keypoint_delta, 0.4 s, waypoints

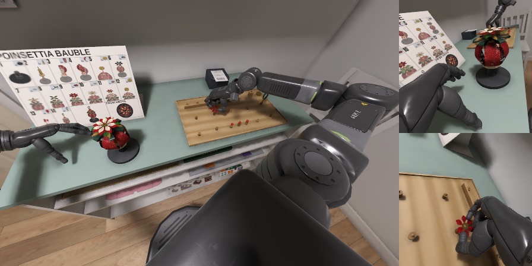R 108 458 490, 0 100 0, -87 0 48, 17, tips 17 24 106, 17 68 108, 6 44 68, -10 41 61, -22 40 55. L -414 444 248, 53 85 -1, -46 29 -84, 96, tips 15 12 123, 21 -106 124, 4 -106 125, -13 -107 122, -28 -104 102. Base. Head -43 49. Camera 1305, 6 80 60, 100 -7 0

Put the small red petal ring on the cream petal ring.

R386440438495501506495500479t500501499i501496498m500500501r500500500l500500500 L500500500 B500500500
